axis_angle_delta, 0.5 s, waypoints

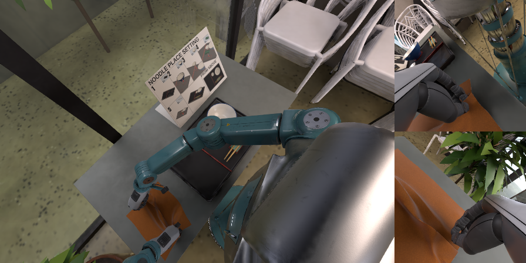R 494 155 832, 0 0 -100, 25 97 0, 0, tips 16 46 121, 21 54 124, 4 52 123. L 312 202 835, 0 0 -100, 24 97 0, 0, tips 14 -45 122, 21 -58 125, 4 -56 124. Base. Camera 222 61 1681, 23 -33 -91, -89 -46 -6

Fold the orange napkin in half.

right position: 0.0 0.0 1.3; rotation: -0.15 0.99 -0.01 0.1; thumb: 0.1 0.9 -0.3; index: -0.1 -1.0 -0.2; middle: 0.0 -0.6 0.0
left position: 0.0 0.1 1.0; rotation: -0.03 -0.02 -1.00 0.9; thumb: 0.3 -1.2 -0.5; index: -0.1 1.2 -0.4; middle: 0.0 0.3 -0.2
base: 0.0 0.0 0.0
